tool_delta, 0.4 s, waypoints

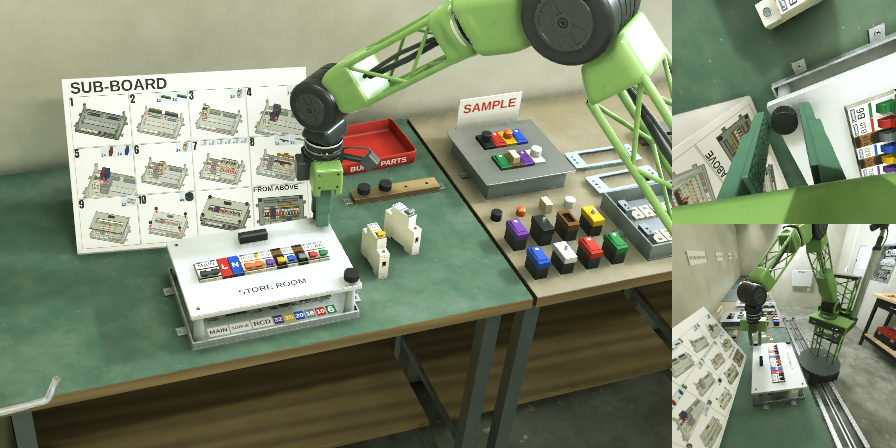R 28 1084 1414, 0 100 0, 19 0 -98, 31. Base. Camera 1165, 3 61 79, 100 -5 0

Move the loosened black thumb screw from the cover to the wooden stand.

R500500500500500565500 B500500500
